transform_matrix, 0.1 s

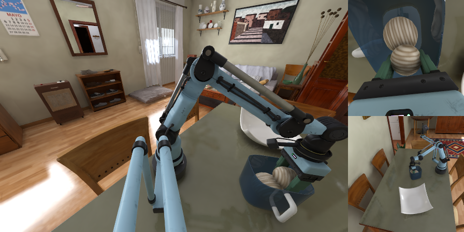R 398 -138 846, -1 0 -100, 24 97 0, 62. Camera 4 -350 1235, 4 86 -52, 100 -5 0
matrix: -0.970 0.242 -0.006 0.398 0.242 0.970 0.001 -0.138 0.006 -0.001 -1.000 0.846; gripper: 0.062

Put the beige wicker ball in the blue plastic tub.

matrix: -0.970 0.243 0.004 0.397 0.243 0.970 0.001 -0.138 -0.004 0.002 -1.000 0.837; gripper: 0.075
